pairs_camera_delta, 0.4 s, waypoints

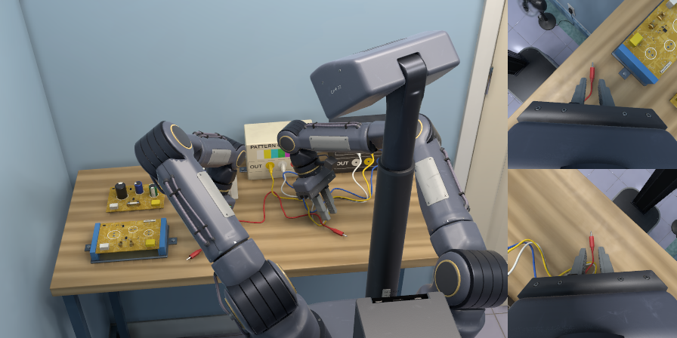R 193 112 1641, 42 86 29, -62 50 -61, 22. L -132 162 1602, -31 91 28, -69 -42 59, 22. Base. Camera 1165, -4 -79 -61

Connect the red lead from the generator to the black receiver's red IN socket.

R: position x=+22 y=+39 z=+13 rotation rx=+0.1 ry=-0.1 rz=+0.0 | L: position x=-13 y=+41 z=+11 rotation rx=-0.1 ry=-0.9 rz=-0.8 | base forward=+0 left=+0 turn_left=+0.0
